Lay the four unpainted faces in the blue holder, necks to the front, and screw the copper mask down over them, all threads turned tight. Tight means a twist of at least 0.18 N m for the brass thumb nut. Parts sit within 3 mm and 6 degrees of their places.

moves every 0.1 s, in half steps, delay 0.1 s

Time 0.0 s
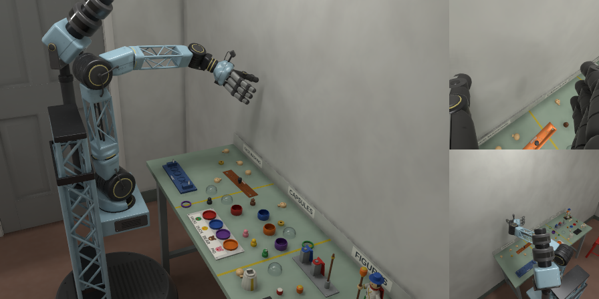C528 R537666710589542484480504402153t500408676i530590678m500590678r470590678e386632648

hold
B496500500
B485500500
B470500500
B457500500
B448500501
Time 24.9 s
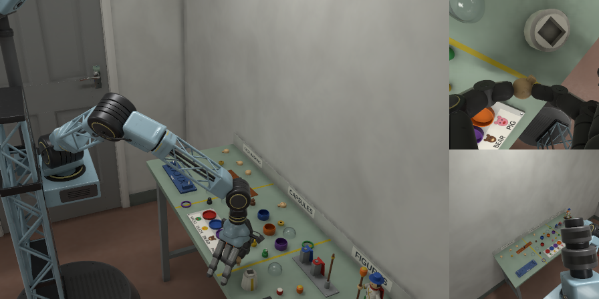C528 R520768553505600498436501423022t500474658i530609669m500519660r470611668e420636562

R457476587512522458500e414428506
R457482587515522460500e428440513
R458484596517522466500e449442531
R454484608519524481500e473444556
R450484617520526495500e490446572
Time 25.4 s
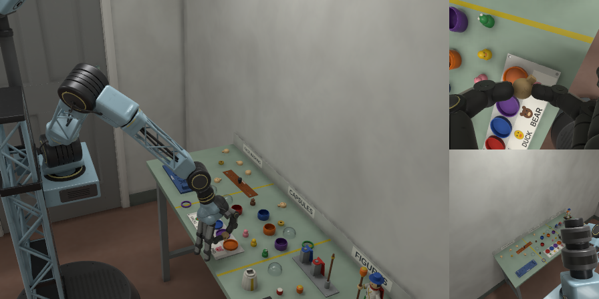C528 R509761577539592502427533440022t500474658i530608669m500519660r470611668e401616568

R450488622523526503500e497452575
R449490620522526505500e499460571
R451492619521528508500e499466567
R452492621522526510500e498472562
R452494621522526510500e499478552
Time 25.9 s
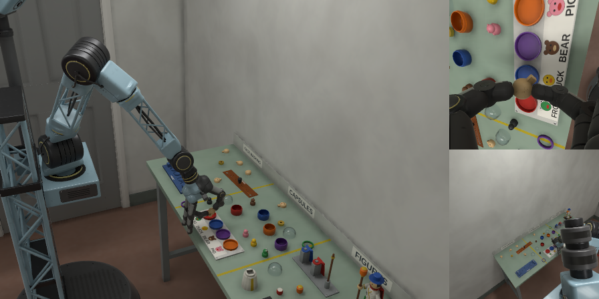C528 R496758610541591510415542468022t500474658i530608669m500519660r470611668e400603590

R452498621521526511500e500482547
R453500623522526512500e504486545
R456500623522526512500e506490544
R458500622522526512500e509492541
R456502623519526516500e515496540
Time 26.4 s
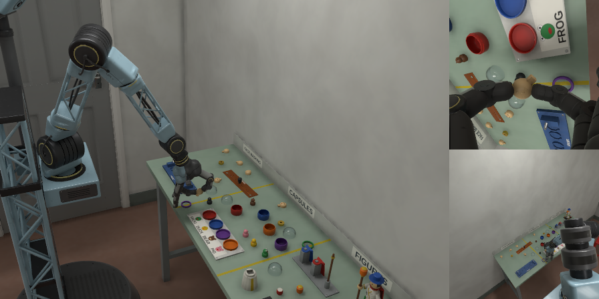C528 R483757643536592518407537499022t500474658i530608669m500519660r470611668e400597606

R453506623512526523500e521502539
R454506620504526530500e533510531
R457508613495526538500e555524520
R457510606486524542500e577540511
R458512601479524539500e593554514
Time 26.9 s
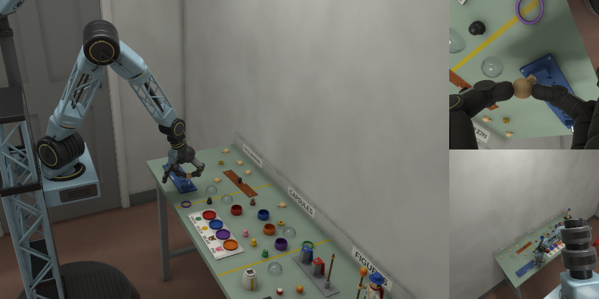C528 R470758675519597517404514525022t500474658i530608669m500519660r470611668e407598617

R463516593479522531500e599562517
R471524579486520520500e583554529
R480530559493516511500e556538538
R487532532e535524530
R495530508e521516515
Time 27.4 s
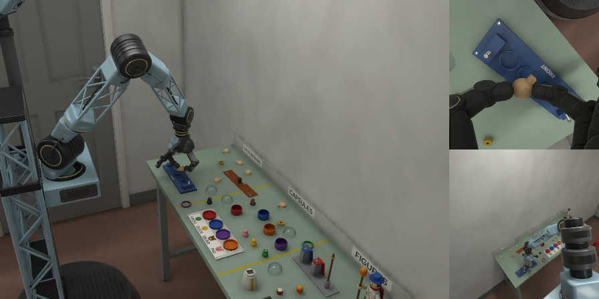C528 R461764697497600502410497543022t500474658i530608669m500519660r470611668e428611624

R501518497e510510505
Re503504501
hold
hold
R498510501500498500500
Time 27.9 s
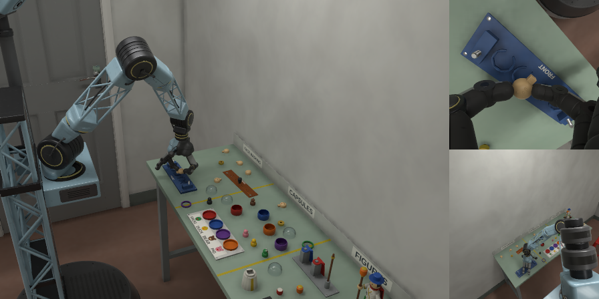C528 R460768698496600502410496544022t500474658i530608669m500519660r470611668e431613626

R497522502
R498526501500498500500
R500522500
R498516501
R498514501
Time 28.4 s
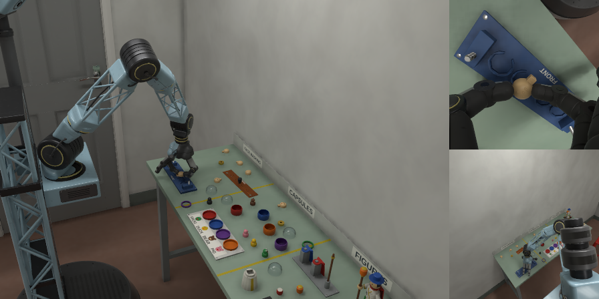C528 R460773698496600502410496542022t500474658i530608669m500519660r470611668e434615628

R500512500
R501512497
R500512500
R500512500
hold
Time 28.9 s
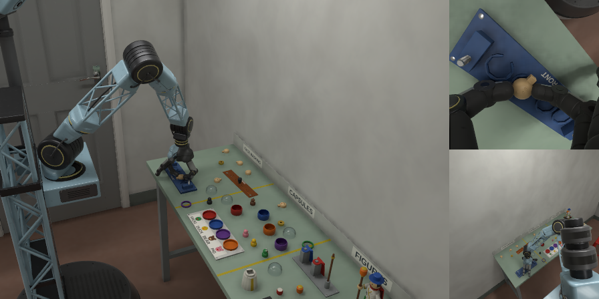C528 R460776699496600502410496542022t500474658i530608669m500519660r470611668e436617630

hold
hold
hold
Rt500501500m500498500r500502498
Rt500500499m500499500r500501500
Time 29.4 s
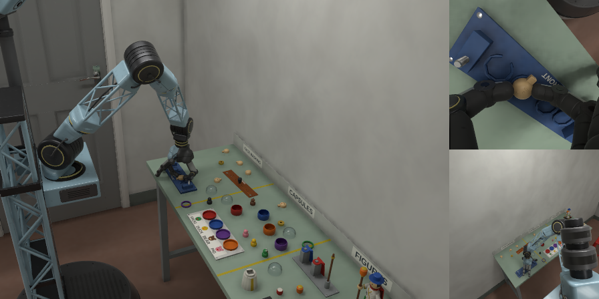C528 R460777699496600502410496542022t500474658i530608669m500520660r470611668e437618630

Rt500499500m500501500
hold
Rt500499500m500501499r500501500
Rt500498500m500502500r500498502
Rt500495500m500504500r500498502
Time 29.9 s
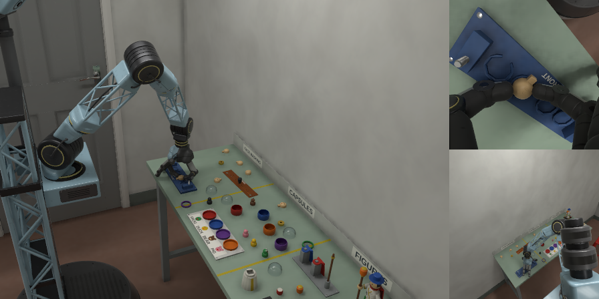C528 R460777699496600502410496542025t500473658i530608669m500521660r470612668e437618630

Rt500496500m500504500r500499500
Rt500498500i500506496m500504500r500506495
Ri500508494r500508494
Rt500501500i500510492r500506496
Ri500510493m500501500r500512491
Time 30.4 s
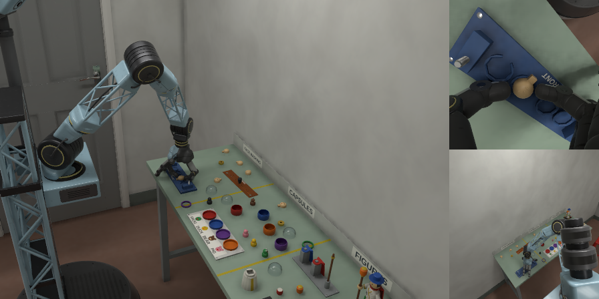C528 R460777699496600502410496542033t500470657i530612667m500526660r470609669e437618630

Ri500508494r500507494
Rt500501501i500506495
Rr500505496
Ri500502498r500505496
Rr500506495
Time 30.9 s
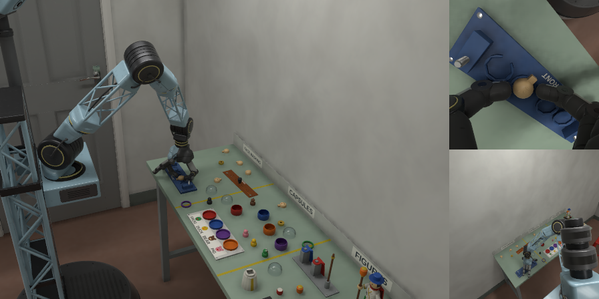C528 R460777699496600502410496542033t500471658i530623658m500527660r470615665e437618630

R500492500r500505496
R498474501r500505496
R511458507504502495500t500497500m500504500
R532450518515506486500t500493500m500507500r500504496
R546460526523506481500e468476470
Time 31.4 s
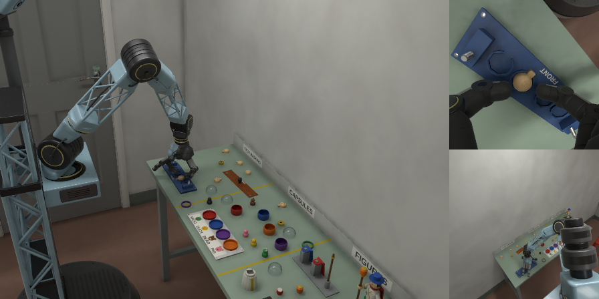C528 R461772699498600503410497543033t500471658i530624657m500527660r470622659e433615629

R546476526530506477500e477484470
R545488524533508473500e479484485
R546490526531508474500t500499500e477480512
R565488540527510483500
R589486558521512492500
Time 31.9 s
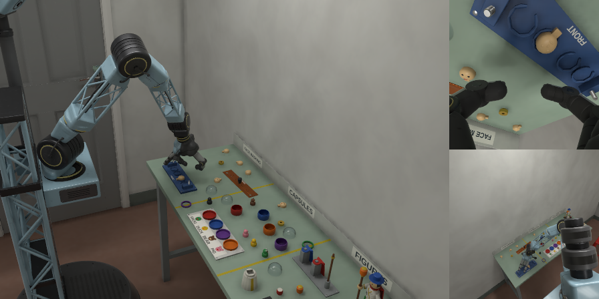C528 R473765707520594527413504549046t500464658i530624657m500533660r470624657e426609625

R607488563512514497500
R609490567509514499500
R610492569508514502500
R610496569507514503500
R601500562498512508500
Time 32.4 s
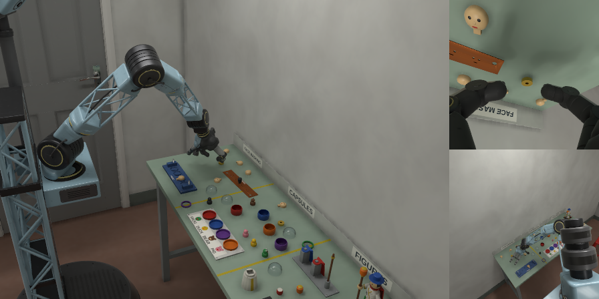C528 R500762724525590535420499560046t500464658i530624657m500533660r470624657e440622626

R588500556491510515500
R571502548482508520500
R556504538475506525500
R545504536474506523500
R542508530478506521500
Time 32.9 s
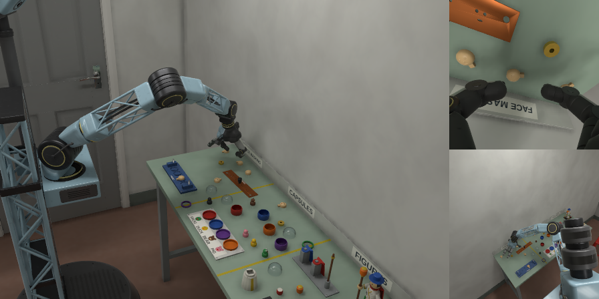C528 R522762737513597523426494567046t500464658i530624657m500533660r470624657e457643635

R534512524485504514500
R525516518
R514510508497502499500
R504504502
hold
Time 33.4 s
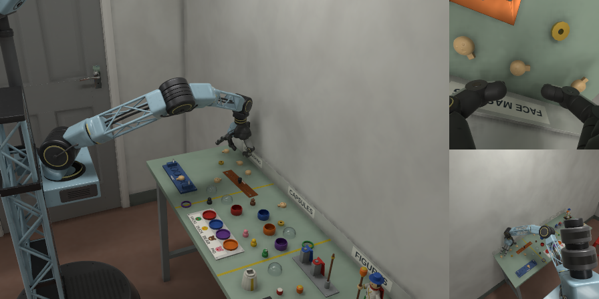C528 R530765742502599511429494570046t500464658i530624657m500533660r470624657e463656649

hold
R499514498
R499530498
R499544498
R499548498
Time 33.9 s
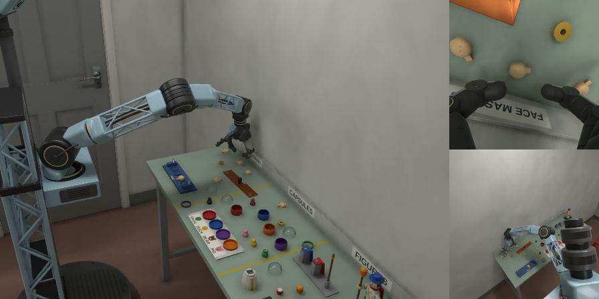C528 R530769742503599511429494570046t500464658i530624657m500533660r470624657e463657649

R499546498
R501536497
R502524499
R500518500
hold
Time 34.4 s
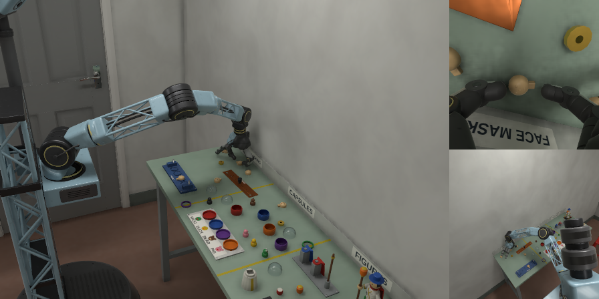C528 R530779742503599511429494570046t500464658i530624657m500533660r470624657e465662650

hold
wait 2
Rt500502500m500497500
Rt500504500m500495500
hold
Rt500505500m500495500
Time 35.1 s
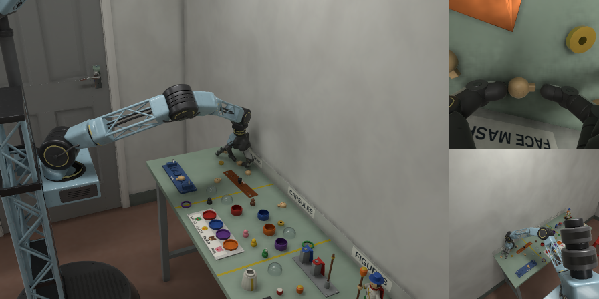C528 R530780742503599511429494570043t500465658i530624657m500531660r470624657e466663650

Rt500505500m500495500
Rt500505500m500495500
Rm500495500
Rt500499499i500499501m500498499r500500501
Rt500500499i500494505m500497498r500495505
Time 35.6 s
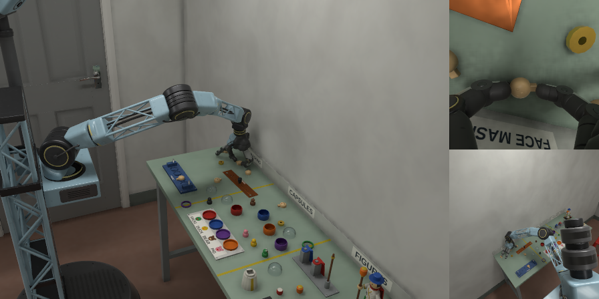C528 R530780742503599511429494570033t500470658i530624657m500526661r470624657e466663650

R500502500i500493506r500493506
Rt500503499i500492506m500496499r500493506
Ri500492506r500495504
Ri500492506r500494505
hold
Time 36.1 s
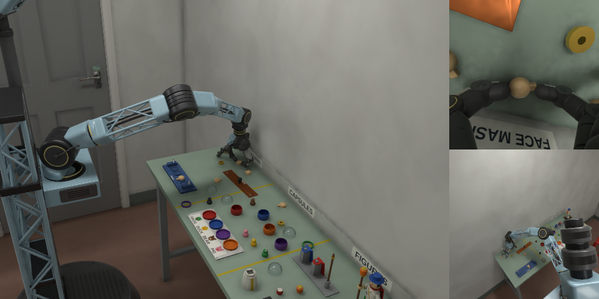C528 R530780742503599512429494570032t500470658i530615664m500525659r470620662e466663650

Ri500495504
Ri500496502r500497503
R500498500
R500488500
R499472498499498498500
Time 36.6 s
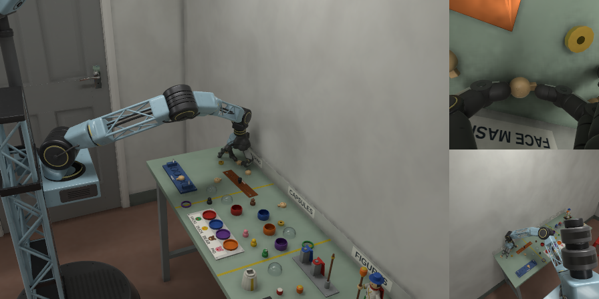C528 R530780742502599512429493570031t500470658i530608669m500525660r470617664e466663649

R492452498499496498500
R480440494503492493500
R460442489512484485500
R445450482520480479500
R438462479525478473500
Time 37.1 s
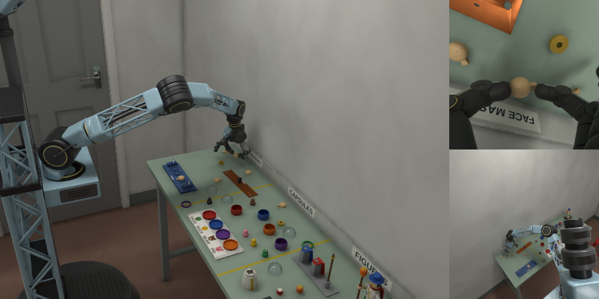C528 R524767740509598518423496563031t500470658i530608669m500525660r470614666e461652643

R435474479528476469500e453428416
R417478476518470472500e450432430
R393476472507462477500e443428453
R379480471496454482500e442430467
R374488467491452485500
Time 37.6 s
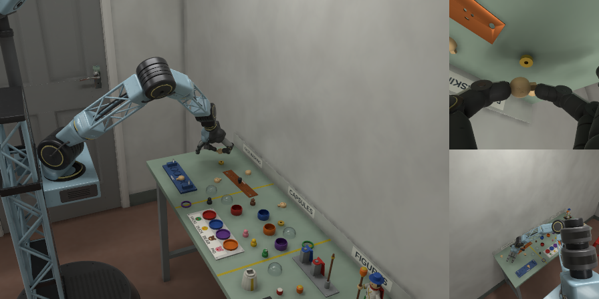C528 R501759734525590537408509538031t500470658i530608669m500525660r470614666e447630626

R373496465487452487500
R372502468487452489500
R379510471480452498500
R390516474472452508500
R409522478465458519500
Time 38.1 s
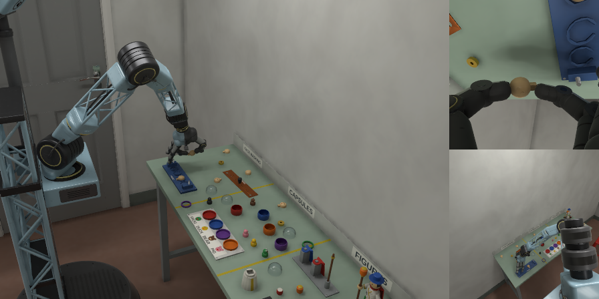C528 R467760726517593533402520493031t500470658i530608669m500525660r470614666e434616622

R426526487462466530500e561562505
R440532490465472531500e556554534
R449544494476478522500e545546538
R464548494487484513500e537540529
R483546496
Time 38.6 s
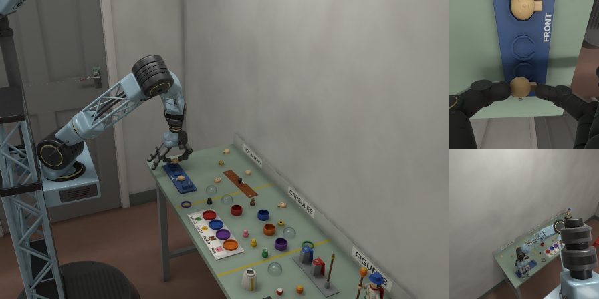C528 R449769721492599509407496464031t500470658i530608669m500525660r470614666e445628624

R497532499
hold
R500502500
hold
hold
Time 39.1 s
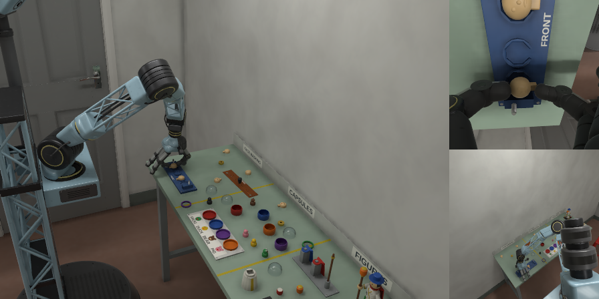C528 R448774721491599507408494462031t500470658i530608669m500525660r470614666e449632627

R504506500
R506514499500498500500
R504516500
R500512500
hold
hold
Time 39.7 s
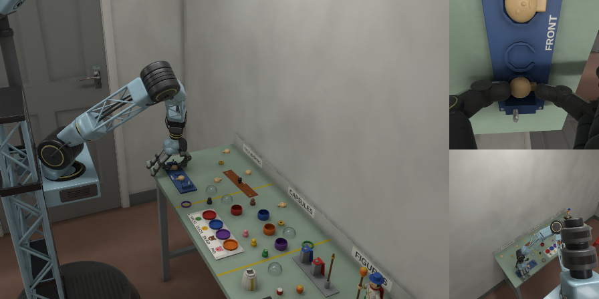C528 R449777721490599507408494461031t500470657i530608669m500525660r470614666e450634628

hold
Rt500501500m500498499
Rt500499500m500499500r500501500
Rm500501500
hold
Rt500498500m500502500r500500501
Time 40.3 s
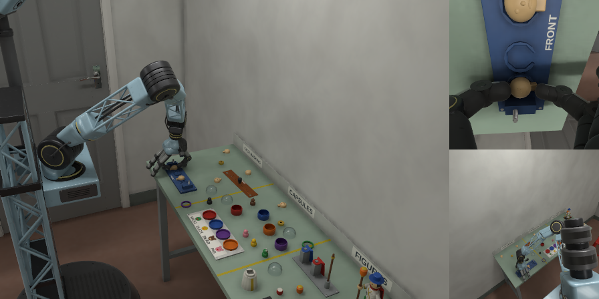C528 R449777721491599507408494461032t500470657i530608669m500525660r470614666e450634628

Rm500502500r500497502
Rt500494501m500505500r500498502
Rt500493501r500499500
Rt500493502r500504497
Rt500494502
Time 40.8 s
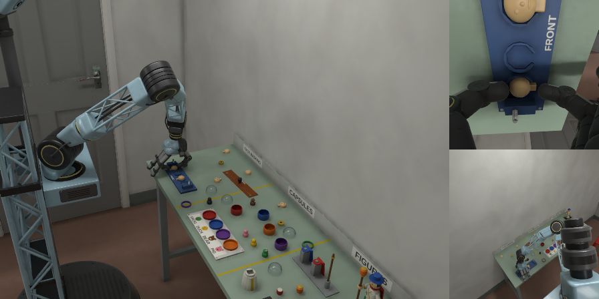C528 R449777721491599507408494461041t500466656i530608669m500530661r470610669e450634628

Rt500498501i500503498m500501500r500506495
Rt500502500i500510494r500506495
R500500500t500503500i500511493r500505496
Rt500503500i500511492r500513489
Ri500507494
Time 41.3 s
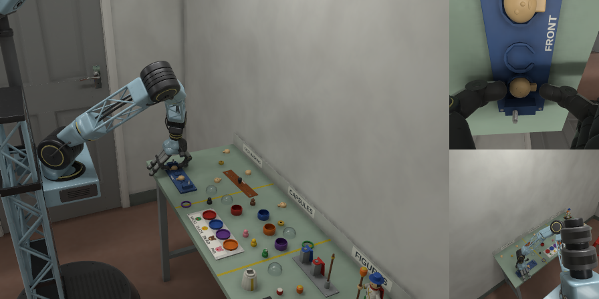C528 R449777721490599507408494461043t500465658i530617663m500531661r470611668e450634628

Ri500506495r500511491
hold
R500490500i500502498r500507494
R500470500r500508493
R510448508503506498500t500502500m500499499r500505496
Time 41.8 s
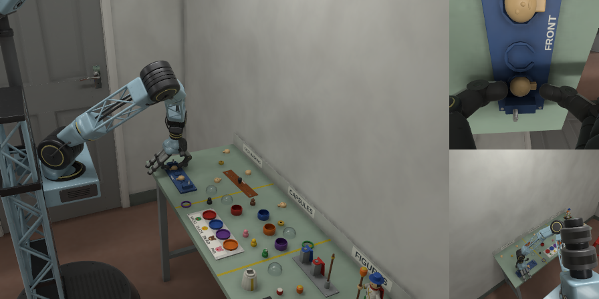C528 R449776721491599507408494461042t500466658i530624658m500531661r470620661e450634628

R527432521509514492500r500504497
R542436530518520484500t500501500e463458474
R547458535530524477500e467466469
R547476535539524471500e456454489
R559480546537528480500e462458519
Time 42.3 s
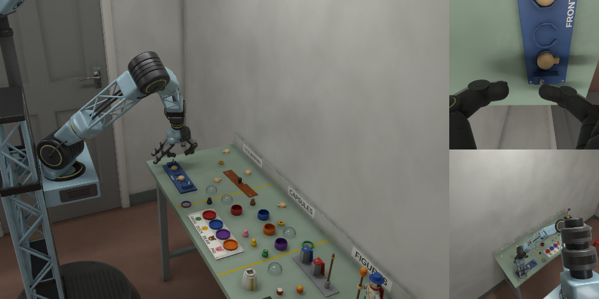C528 R459762728506597524403512477040t500467658i530624657m500530660r470624658e442624622

R579478567529536494500e490486534
R602484578520542506500
R608488581516542511500
R608494584514542515500
R607502587512542516500
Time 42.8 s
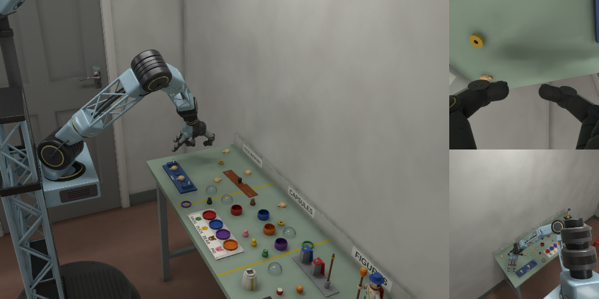C528 R483757747518590539402513515040t500467658i530624657m500530660r470624658e443625629

R599508578503540517500
R582510565489532521500
R563510553477524524500
R548512543468518524500
R536512536466516521500
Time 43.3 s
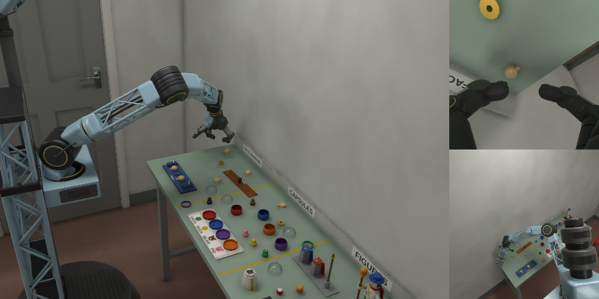C528 R505759764510596527410497544040t500467658i530624657m500530660r470624658e457644646

R534514533467516518500
R533518531470514516500
R526526527480512510500
R518528517488508503500
R510516505494504499500
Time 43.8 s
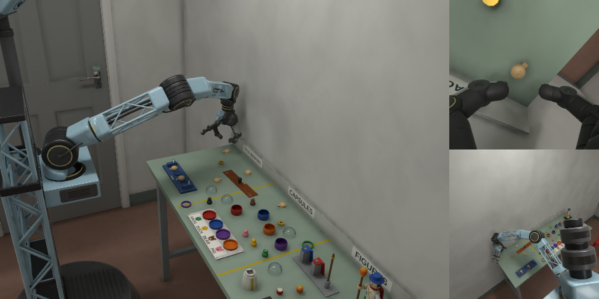C528 R513764772497600503417496556040t500467658i530624657m500530660r470624658e460661672

hold
R500500500
R500500500
R500504500
R501514497502500499500
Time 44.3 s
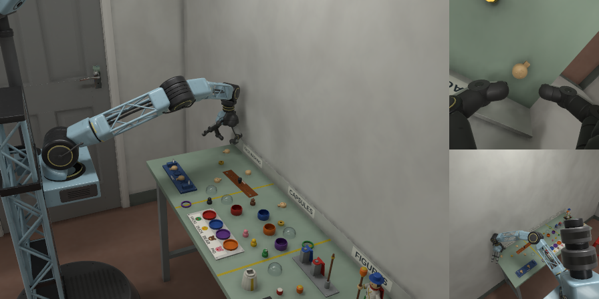C528 R514765772498600501418497557040t500467658i530624657m500530660r470624658e460663675

R501528497505500497500
R502544499505498497500
R502550499505498497500
R500546500
R502536499
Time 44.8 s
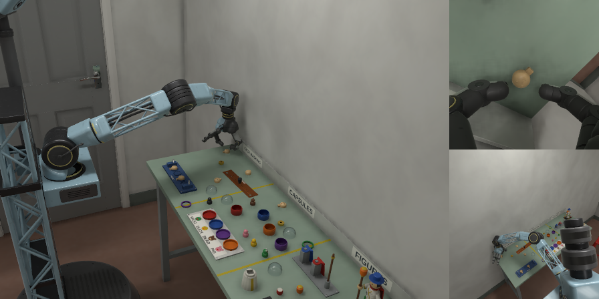C528 R514775772500600505417497556040t500467658i530624657m500530660r470624658e462666674

R500526500502500499500
R500518500
R499508498
hold
hold
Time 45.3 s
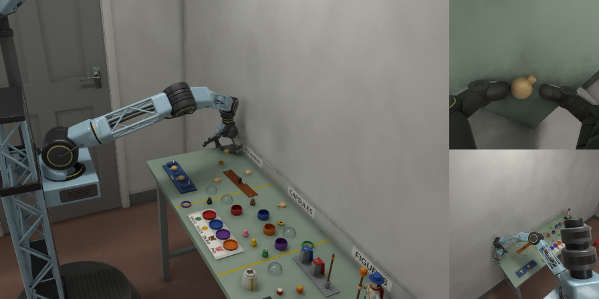C528 R515781772500600506417497556040t500467658i530624657m500530660r470624658e463669674

R500500500
Rt500502500m500499500
Rt500505500m500495500
hold
Rt500505500m500495500
Rm500495500
Rt500503500m500495500
Rt500503500m500495500
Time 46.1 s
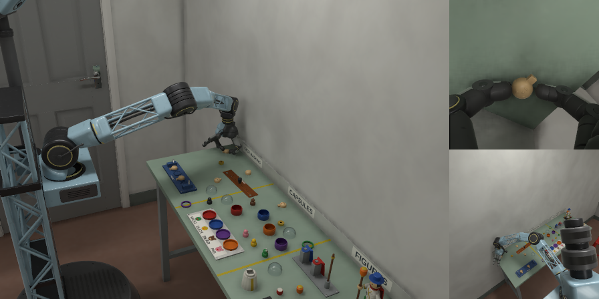C528 R515781772500600506417497556030t500472658i530624657m500525660r470624658e463669674

Rt500503500m500495500
Rt500504500m500495500
Rt500500499i500499501m500498499r500500499
Ri500495505m500498498r500497503
Rt500500498i500493506r500495504
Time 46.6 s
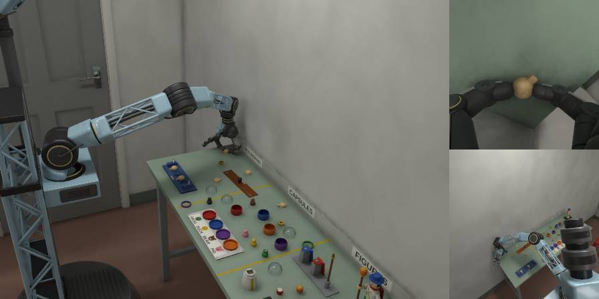C528 R515780772500600506417497556023t500474658i530624657m500520660r470622659e463669674

Rt500503499i500493506m500496499r500496503
Ri500494505r500496503
Ri500494505r500494504
R500498500r500494505
R500488500i500499501r500494504
